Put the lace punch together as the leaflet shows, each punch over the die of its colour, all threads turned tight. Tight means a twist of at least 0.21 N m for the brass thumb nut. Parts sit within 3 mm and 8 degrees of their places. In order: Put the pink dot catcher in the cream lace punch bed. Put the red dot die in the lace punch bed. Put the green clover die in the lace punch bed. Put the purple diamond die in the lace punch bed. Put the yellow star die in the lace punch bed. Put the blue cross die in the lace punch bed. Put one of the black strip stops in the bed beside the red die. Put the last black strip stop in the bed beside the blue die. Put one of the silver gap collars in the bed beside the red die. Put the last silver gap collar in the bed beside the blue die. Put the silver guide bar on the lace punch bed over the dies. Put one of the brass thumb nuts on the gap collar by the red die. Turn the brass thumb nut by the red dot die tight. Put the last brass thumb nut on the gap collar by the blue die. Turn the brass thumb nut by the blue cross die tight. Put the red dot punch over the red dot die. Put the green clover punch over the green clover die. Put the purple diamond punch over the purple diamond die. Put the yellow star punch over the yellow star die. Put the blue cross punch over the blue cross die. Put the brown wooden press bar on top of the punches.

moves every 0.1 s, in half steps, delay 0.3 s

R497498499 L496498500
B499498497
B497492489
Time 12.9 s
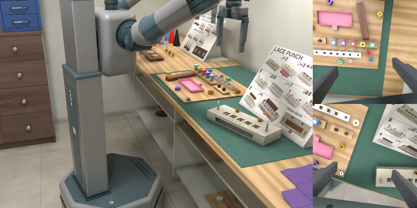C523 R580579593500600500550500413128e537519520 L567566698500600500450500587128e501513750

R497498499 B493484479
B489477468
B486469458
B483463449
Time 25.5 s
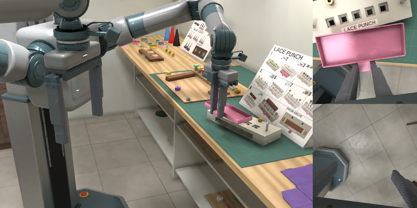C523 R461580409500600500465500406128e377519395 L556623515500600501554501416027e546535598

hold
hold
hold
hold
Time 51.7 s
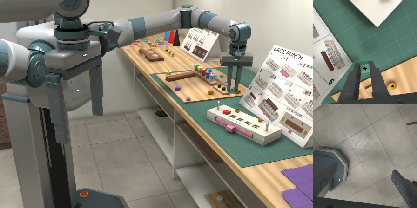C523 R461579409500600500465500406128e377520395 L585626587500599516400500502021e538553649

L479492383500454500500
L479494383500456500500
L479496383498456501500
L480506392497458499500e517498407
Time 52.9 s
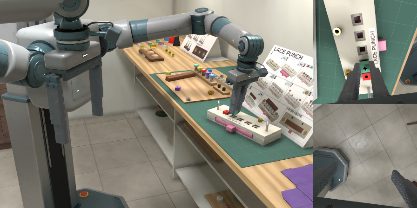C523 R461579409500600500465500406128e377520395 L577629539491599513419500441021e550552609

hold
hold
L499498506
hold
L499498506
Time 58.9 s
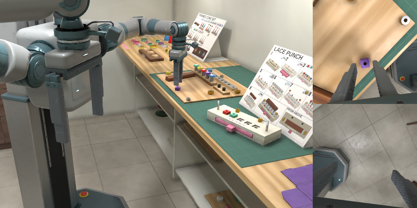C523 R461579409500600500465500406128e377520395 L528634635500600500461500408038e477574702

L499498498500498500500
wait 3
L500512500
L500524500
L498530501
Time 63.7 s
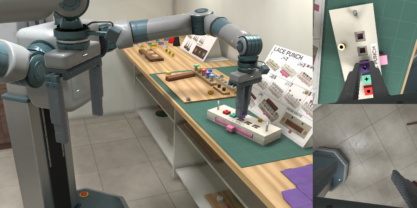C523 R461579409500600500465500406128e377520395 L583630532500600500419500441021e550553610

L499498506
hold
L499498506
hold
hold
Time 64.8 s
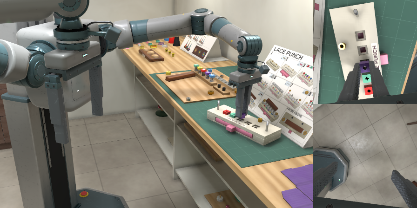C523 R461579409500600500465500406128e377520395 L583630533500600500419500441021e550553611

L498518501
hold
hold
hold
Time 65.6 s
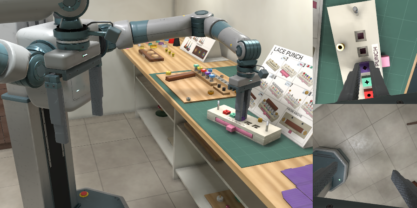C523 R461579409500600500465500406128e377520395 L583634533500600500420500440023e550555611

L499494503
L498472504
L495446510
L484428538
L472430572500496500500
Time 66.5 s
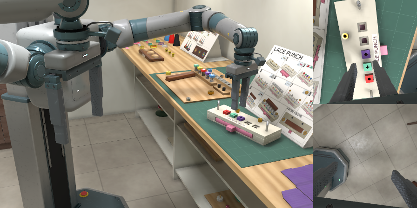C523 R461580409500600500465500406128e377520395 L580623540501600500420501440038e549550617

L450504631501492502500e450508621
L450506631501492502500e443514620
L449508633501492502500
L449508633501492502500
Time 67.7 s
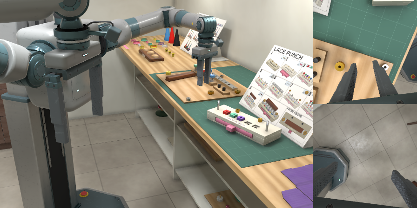C523 R461579409500600500465500406128e377520395 L554624607500600499429500430038e515558680

L448508629501492502500
L450508631501492502500
L451508630503494501500e386552541
L450508631503494501500e383556535
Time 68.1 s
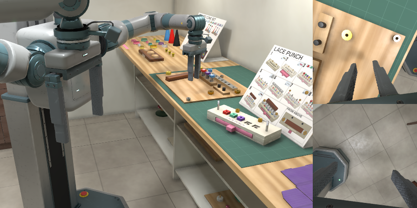C523 R461579409500600500465500406128e377520395 L546625630500600499432500427038e495566694

L450508628500494500500e391550526
L448510629500492500500e388536521
L448510629501492502500e393510517
L448508629503492501500e395480514
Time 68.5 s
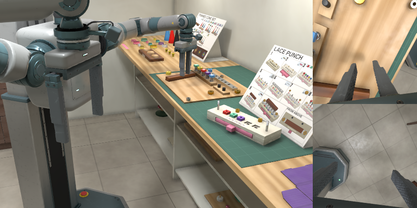C523 R461579409500600500465500406128e377519395 L537627653500600499435500424038e473575703

L448510629503492501500e402470509
L450508628e411484504
L455510620502494499500
L458516606502494499500
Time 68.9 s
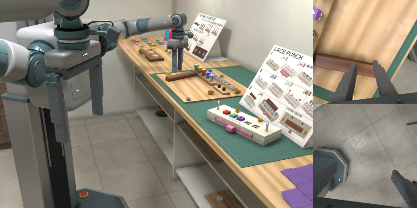C523 R461579409500600500465500406128e377519395 L529629675500600499438499421038e454579706

L469518578
L478516552
L490510525
hold
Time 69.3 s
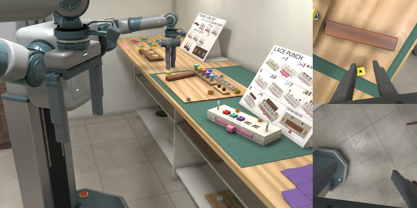C523 R461579409500600500465500406128e377519395 L521632695500600499441499419038e439577706

hold
hold
L497498499
hold
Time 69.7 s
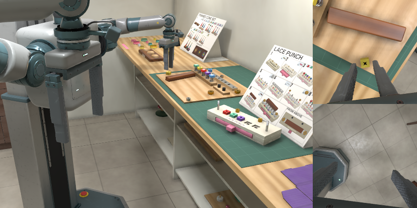C523 R461579409500600500465500406128e377519395 L519633700500600500442500419038e435577706

L496498498500498500500
L498498497
L498498497
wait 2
L497512499500502500500
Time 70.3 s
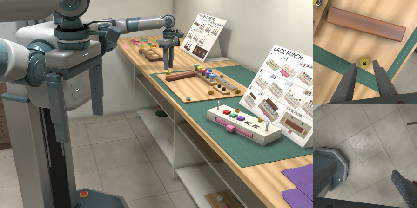C523 R461579409500600500465500406128e377519395 L519633700500600500442500418038e435577706

L498524501500504500500
L498530501e497510499
L498526501
L500520500
L500512500
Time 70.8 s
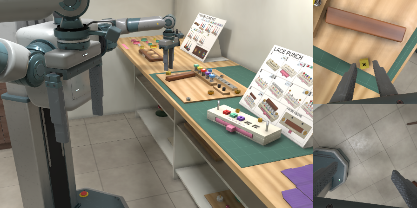C523 R461579409500600500465500406128e377519395 L519635699500600500442500419038e435577706

L499506498
L497502499
hold
hold
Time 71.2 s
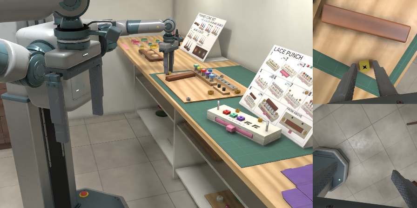C523 R461579409500600500465500406128e377519395 L519640700500600500441500419038e435578706

L498498501502500499462
hold
hold
L499498498
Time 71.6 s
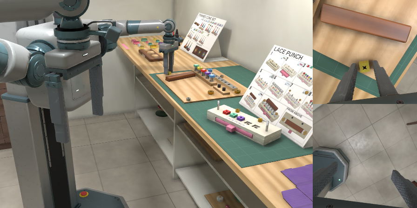C523 R461579409500600500465500406128e377519395 L519640699500600500441500419035e435578706

L500486496
L501466487
L511452465500502500500
L525450430e544494503
L537458401498506501500e568492503
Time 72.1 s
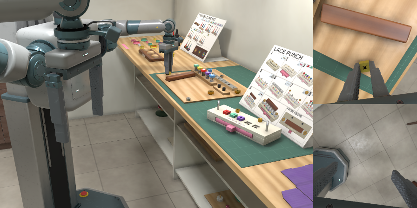C523 R461579409500600500465500406128e377519395 L519640699500600501441500419021e435578706

L545468383498506501500e581490501
L547478376498506501500e589488499
L546484374500506500500e594488496
L546486374499506498500
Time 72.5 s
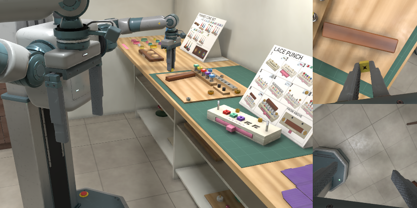C523 R461579409500600500465500406128e377519395 L523632690500600501440501420021e441576706

L545488373499508498500
L547488372
L548490373498506501500
L548490373498506501500
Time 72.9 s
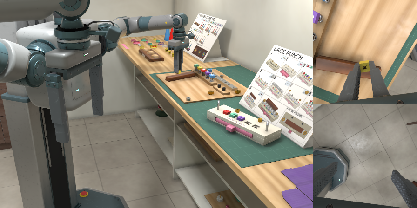C523 R461579409500600500465500406128e377519395 L532629668500600501437501422021e457574706

L546490374498508501500
L546488374499508498500
L546488374499506498500
L547488372499506498500
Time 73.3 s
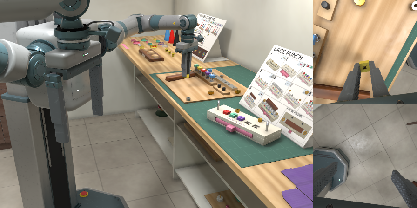C523 R461579409500600500465500406128e377519395 L540627646499600501434500425021e478570701

L547488372497506499500e616478425
L548488373497508499500e612474418
L547488376499506498500e606474413
L546488374499506498500e602476406
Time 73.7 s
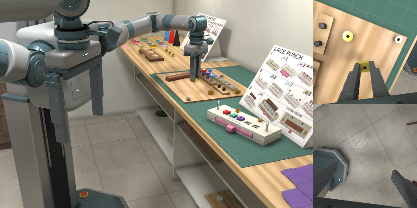C523 R461579409500600500465500406128e377519395 L549626624500600501431501428021e500567691

L546490374499506498500
L548488373500508500500
L546488374
L546488374499506498500
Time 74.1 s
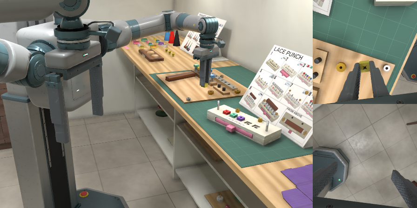C523 R461579409500600500465500406128e377520395 L558624602500600501428500430021e519562676

L546490374499506498500
L546490374499508498500
L548488373499508498500
L549490375e547486379
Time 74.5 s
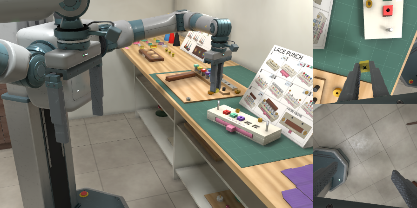C523 R461579409500600500465500406128e377520395 L566622580499600501426500433021e534559657

L547492376498506497500
L547496376499506498500
L547502376499508498500
L546516384499506498500
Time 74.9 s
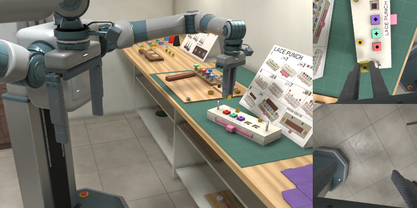C523 R461579409500600500465500406128e377520395 L575621557499600501423500436021e545558636

L541534399498506497500
L530544427
L518542458
L508530483
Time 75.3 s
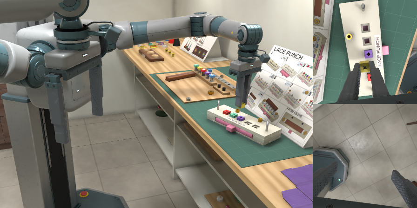C523 R461579409500600500465500406128e377520395 L584622536499600501420500439021e550557613

L502516496
hold
hold
hold
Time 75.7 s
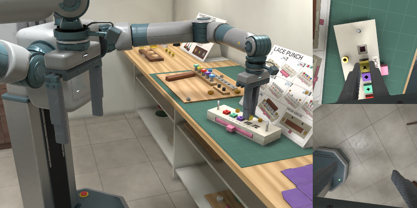C523 R461580409500600500465500406128e377520395 L588629525500600501420500441021e551561602

hold
hold
L499498506
L500498507
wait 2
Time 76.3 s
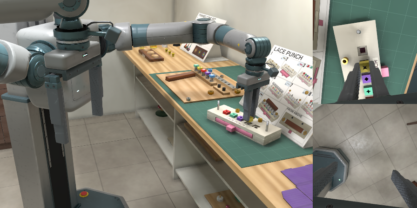C523 R461579409500600500465500406128e377520395 L588630525500600500420500441021e551562602

hold
L498502501
L498506501
L498512501
L498514501
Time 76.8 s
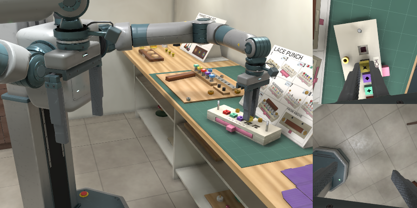C523 R461579409500600500465500406128e377520395 L588630526500600500420500441021e552562603

L497518502
L498516504
L499512503
hold
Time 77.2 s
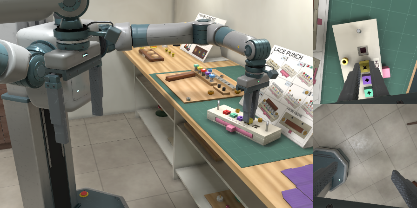C523 R461579409500600500465500406128e377520395 L588632526500600500420500441021e552563603

hold
L499498503
hold
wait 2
L499498503500500500517
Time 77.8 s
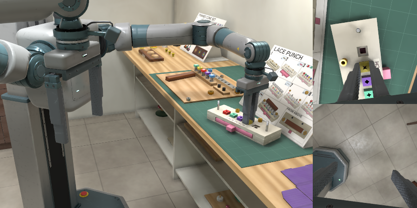C523 R461579409500600500465500406128e377520395 L588634526500600500420500441021e552564603

hold
hold
hold
hold
L498480504
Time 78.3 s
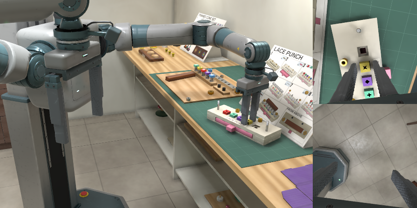C523 R461579409500600500465500406128e377520395 L588634526500600500420500441038e552564603

L498460508
L497446537499496498500
L495450571497492499500
L494462607496486498500
L494474626495482496500
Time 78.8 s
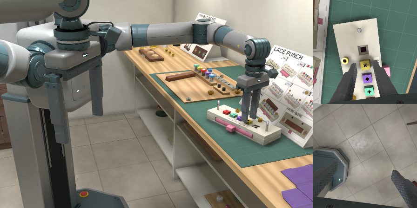C523 R461579409500600500465500406128e377520395 L588630526500600500420500441038e552563603

L493486636495480496500
L494492638495480496500
L494496638496480498500
L494496638496480498500
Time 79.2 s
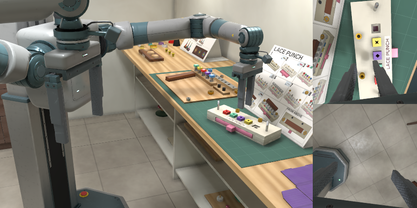C523 R461579409500600500465500406128e377520395 L587624544503600498425501434038e549560619

L494496638495480496500e445504619
L493498639495478496500e441502613
L493498639497478495500
L493498639498480497500
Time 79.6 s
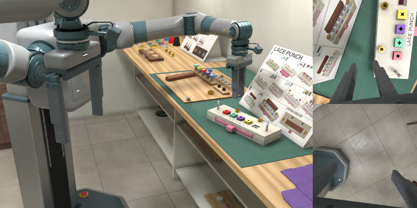C523 R461579409500600500465500406128e377520395 L586623568505600495433500425038e542561642

L494498638497480495500
L494498638497480495500
L494498638497478495500
L495496640499480494500
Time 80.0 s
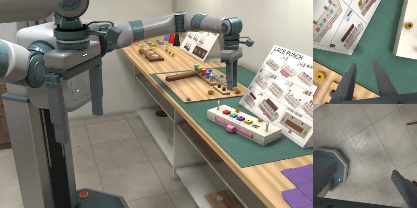C523 R461579409500600500465500406128e377520395 L585623592509599494443500417038e531562663

L494496638499480494500
L493498639499480494500
L493498639499478494500
L495496640499478494500
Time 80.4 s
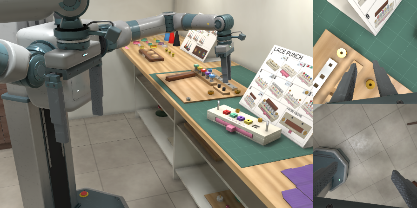C523 R461579409500600500465500406128e377520395 L585623616514599493454500411038e517564678

L494496638499480494500
L494496638499480494500
L493498639499480494500
L493496639499478494500
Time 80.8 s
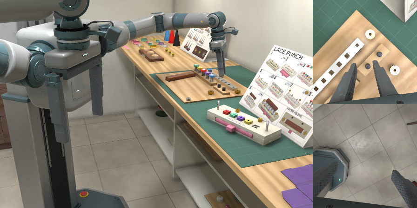C523 R461579409500600500465500406128e377520395 L584622640518598493466500406038e503567690

L493496639500478493500
L494496638500478493500
L495498640500480493500
Re503498501 L495500640500480493500e460510515
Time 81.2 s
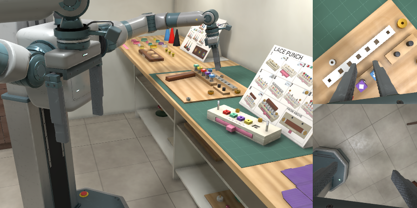C523 R461579409500600500465500406128e377520395 L583622665522597494478499402038e490568696

L493508639500480493500e465512512
L493514636502480492500
L493530625503480493500
L494542607503482493500
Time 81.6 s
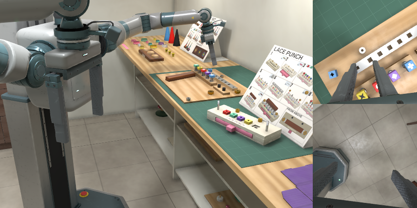C523 R461579409500600500465500406128e377520395 L582623689526596497490499401038e482569700

L496546573502486496500
L498542542
L498526515
L498512504
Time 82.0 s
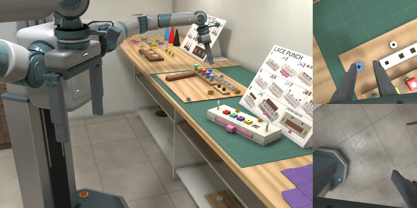C523 R461579409500600500465500406128e377520395 L581628710530595500501500400038e477570702

hold
hold
hold
hold
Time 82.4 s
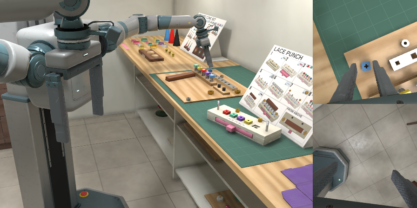C523 R461579409500600500465500406128e377520395 L581633713530595501504500400038e477570702

hold
L497496495
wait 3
L496508498499500498500
L496520498
